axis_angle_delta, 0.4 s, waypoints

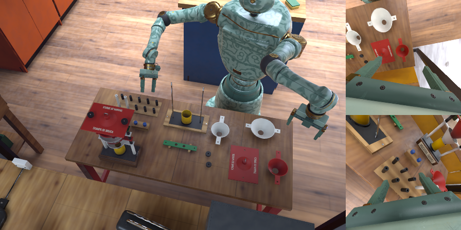R 617 -332 111, 63 37 -68, 77 -16 62, 80. L 523 483 349, 0 0 -100, 0 100 0, 110. Base. Camera 1328 453 1365, -43 -37 -82, -61 79 -3

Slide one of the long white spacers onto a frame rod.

right position: 3.2 -3.6 0.4; rotation: 0.59 0.33 -0.73 25.2
left position: 0.0 0.0 0.0
base: 0.0 0.0 0.0
